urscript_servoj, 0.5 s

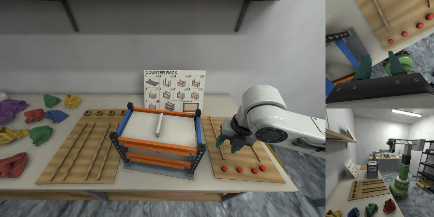R joints 65 81 -96 132 78 -91 -89, 745 -52 185, 3 -1 -100, -39 -92 -1, 46. Torso joints 484. Base. Head 0 43. Camera 525 195 590, 73 0 -68, 0 -100 0
servoj([1.1334, 1.4206, -1.6721, 2.3086, 1.3619, -1.5911, -1.5576])
rq_move(132)
set_torso([0.484])
set_base([0.000, 0.000, 0.0000])
set_head([0.0015, 0.7498])

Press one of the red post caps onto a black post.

servoj([1.2595, 1.2977, -1.9297, 2.2240, 1.1345, -1.4606, -1.6702])
set_torso([0.483])
set_base([0.000, 0.000, 0.0001])
set_head([0.0002, 0.7498])
